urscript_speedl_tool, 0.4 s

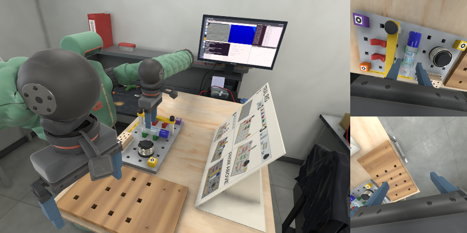R -134 306 220, 0 100 0, -56 0 -83, 110. L -70 417 633, 0 100 0, -33 0 -94, 40. Base. Camera 1581, 3 52 85, 100 -6 0

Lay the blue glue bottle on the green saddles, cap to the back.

speedl(in_tool([0.000, 0.000, 0.000, 0.00, 0.00, 0.00]), a=5) # right
rq_move(0) # right
speedl(in_tool([0.001, -0.097, -0.196, 0.00, 0.00, 0.00]), a=5) # left
rq_move(162) # left
set_base([0.000, 0.000, 0.000])
